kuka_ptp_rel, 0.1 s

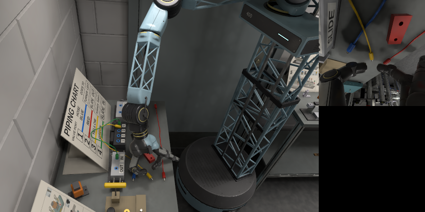R joints 21 98 46 77 127 -33 22, 707 223 46, -11 41 -90, -99 -17 4, 24, tips 0 -24 158, 30 125 157, 0 23 160, -30 125 157. Torso joints 956. Camera 958 721 955, -34 -65 -68, -92 38 9

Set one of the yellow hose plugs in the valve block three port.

PTP_REL {A1 -0.72, A2 0.46, A3 -0.14, A4 -1.38, A5 0.76, A6 -1.16, A7 -2.75}
GRIP(23.3)
